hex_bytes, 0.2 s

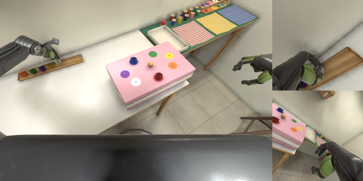R 418 352 258, -1 96 26, -26 -26 93, 43, tips 15 18 124, 24 76 125, 6 76 125, -10 40 66, -21 39 59. L -507 525 504, 0 100 1, 44 1 -90, 25, tips 15 -27 124, 24 -65 125, 5 -69 126, -10 -42 56, -22 -41 51. Base. Head 0 62. Camera 570, 0 88 47, 100 0 0

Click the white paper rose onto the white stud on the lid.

8008008008008008008C680080080080080080080080080080080080080080080080C80579A800800800E59800800800800800800800800800800800800800800800800800800800800
